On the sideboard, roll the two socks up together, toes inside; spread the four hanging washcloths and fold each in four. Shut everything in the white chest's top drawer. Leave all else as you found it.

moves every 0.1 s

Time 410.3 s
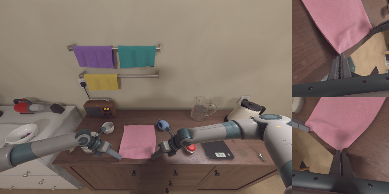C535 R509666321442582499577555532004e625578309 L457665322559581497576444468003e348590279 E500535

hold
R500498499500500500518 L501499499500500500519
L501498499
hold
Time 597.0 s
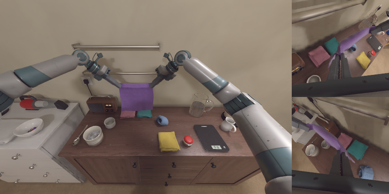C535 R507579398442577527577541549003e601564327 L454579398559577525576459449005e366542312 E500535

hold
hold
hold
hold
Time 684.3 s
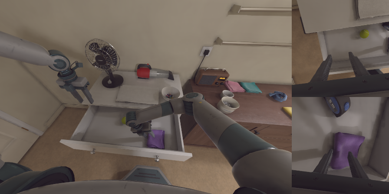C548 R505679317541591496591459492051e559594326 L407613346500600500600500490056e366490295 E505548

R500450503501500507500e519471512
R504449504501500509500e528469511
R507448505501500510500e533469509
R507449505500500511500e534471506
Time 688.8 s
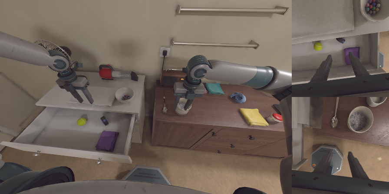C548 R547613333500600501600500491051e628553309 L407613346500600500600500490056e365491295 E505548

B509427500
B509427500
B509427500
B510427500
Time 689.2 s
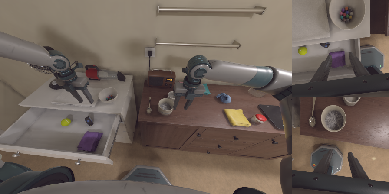C548 R547613333500600501600500491051e628553309 L407613346500600500600500490056e365491295 E505548

B510427500
B509428500
B509429501
B509431501
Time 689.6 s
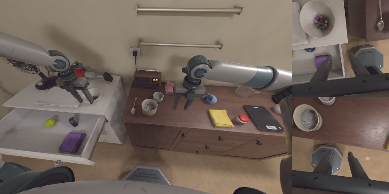C548 R547613333500600500600500491051e628553309 L407613346500600500600500490056e365491295 E505548

B508433500
B508435500
B508437500
B508439500
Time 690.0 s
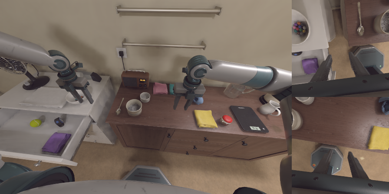C548 R547613333500600501600500491051e628553309 L407613346500600500600500490056e365491295 E505548

B507442500
B507446500
B506449500
B506453500
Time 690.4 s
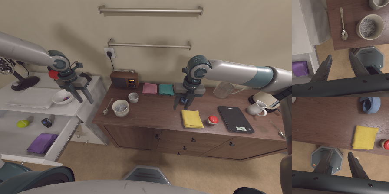C548 R547613333500600500600500491051e628553309 L407613346500600500600500490056e365491295 E505548

B506457500
B505461500
B504464500
B504469500
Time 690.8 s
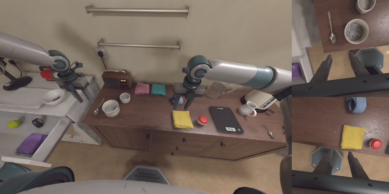C548 R547613333500600500600500491051e628553309 L407613346500600500600500490056e365491295 E505548

B504474500
B503478500
B502483500
B501488500
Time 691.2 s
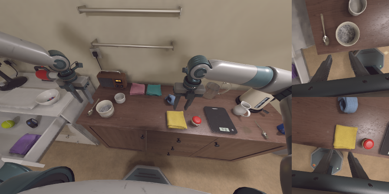C548 R547613333500600500600500491051e628553309 L407613346500600500600500490056e365491295 E505548

B501493500
hold
hold
hold
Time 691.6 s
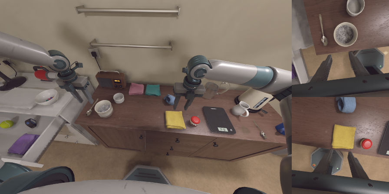C548 R547613333500600501600500491051e628553309 L407613346500600500600500490056e365491295 E505548

E494496
E484488
E477482
E481485
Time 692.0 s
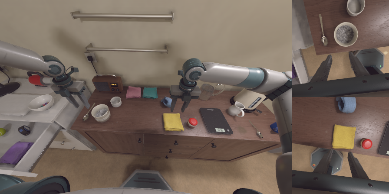C545 R542614334500600501600500496051e624554315 L401614340500600500600500496056e362491288 E502546

hold
hold
hold
hold
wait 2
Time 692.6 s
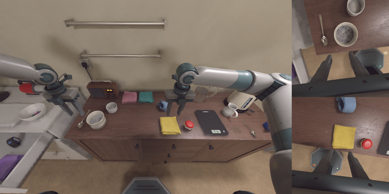C544 R538615336500600501600500500051e621554319 L397614336500600500600500499056e360492282 E500544

R500503499500500500506
R499507500
R498512501500500499500
R498515503
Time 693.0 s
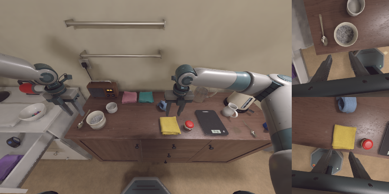C544 R537617336501600500600499500057e620556319 L397614336500600500600500499056e360492282 E500544

R497517503500500499500
R497517503
R497517503500500499500
R498518503
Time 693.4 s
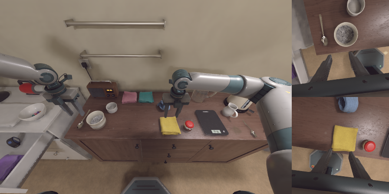C544 R536623337502600500600498500057e618559321 L397614336500600500600500499056e360492282 E500544

R498518502501500499500
R497518502501500499500
R497517503
R497518503500500499500
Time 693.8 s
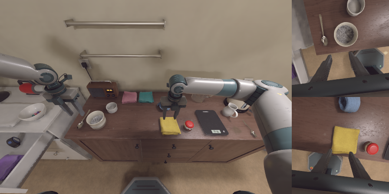C544 R535630339503600500600497500057e616563321 L397614336500600500600500499056e360492282 E500544

R497517503500500499500
R497517503500500499500
R498517503500500499500
R498518502500500499500
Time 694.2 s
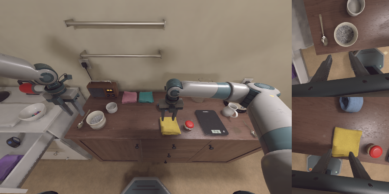C544 R534637340505600500600495500057e614567322 L397614336500600500600500499056e360492282 E500544

R498518502
R497517503501500499500
R497517503
R497517503501500499500
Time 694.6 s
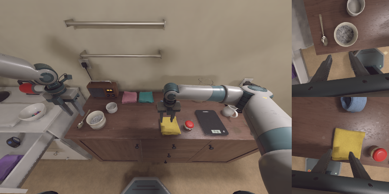C544 R533643341506600500600494500057e611571323 L397614336500600500600500499056e360492282 E500544

R498518503500500499500e491507503
R498518503500500498500
R498517503
R498518502500500499500
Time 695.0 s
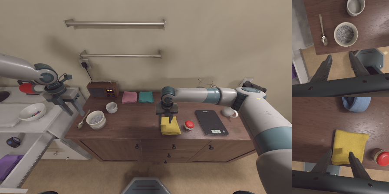C544 R532650343508600500600492500057e609574324 L397614336500600500600500499056e360492282 E500544

R498517502
R498518502
R499518502
R500518501
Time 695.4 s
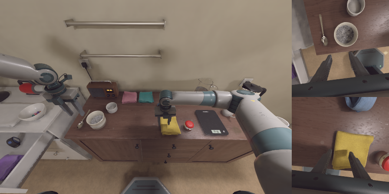C544 R531657344509600499600491500057e607578324 L397614336500600500600500499056e360492282 E500544

R501514501
R501510500
R501505500
hold
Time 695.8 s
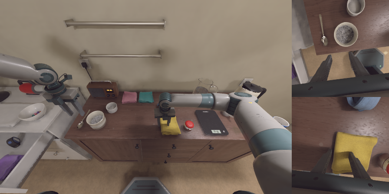C544 R531662344508600500600492500057e606580323 L397614336500600500600500499056e360492282 E500544

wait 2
R501500499
R501501499
hold
R500502499
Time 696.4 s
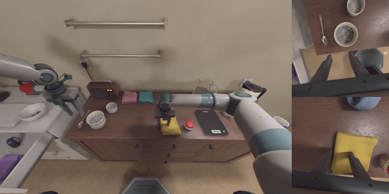C544 R531662344508600500600492500057e606581323 L397614336500600500600500499056e360492282 E500544

R500502499
R501502499
R501502499
hold
